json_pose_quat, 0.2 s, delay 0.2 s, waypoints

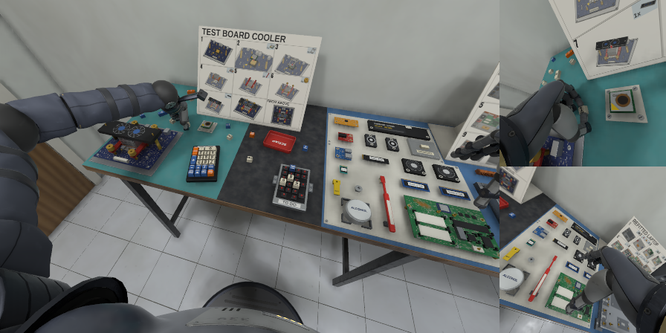R 400 -370 1038, 1 0 -100, 98 -17 1, 96, tips 15 -12 123, 21 106 124, 4 106 125, -13 107 122, -28 104 102. L 666 343 850, 0 0 -100, -93 -37 0, 6, tips 17 -31 106, 18 -60 108, 6 -43 74, -10 -40 66, -21 -39 60. Base. Camera 125 12 1334, 61 10 -78, 16 -99 0
{"right": {"position": [0.400, -0.370, 1.038], "rotation": [0.002, 0.766, 0.643, 0.002], "gripper": 0.096, "thumb": [0.015, -0.012, 0.123], "index": [0.021, 0.106, 0.124], "middle": [0.004, 0.106, 0.125], "ring": [-0.013, 0.107, 0.122], "little": [-0.028, 0.104, 0.102]}, "left": {"position": [0.666, 0.343, 0.850], "rotation": [0.000, 0.826, -0.563, 0.002], "gripper": 0.006, "thumb": [0.017, -0.031, 0.106], "index": [0.018, -0.060, 0.108], "middle": [0.006, -0.043, 0.074], "ring": [-0.010, -0.040, 0.066], "little": [-0.021, -0.039, 0.060]}, "base": [0.000, 0.000, 0.000]}

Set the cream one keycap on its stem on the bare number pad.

{"right": {"position": [0.401, -0.369, 1.038]}, "left": {"position": [0.658, 0.331, 0.893], "gripper": 0.000, "thumb": [0.018, -0.034, 0.104], "index": [0.019, -0.055, 0.106], "middle": [0.006, -0.044, 0.067], "ring": [-0.010, -0.040, 0.059], "little": [-0.021, -0.039, 0.054]}}
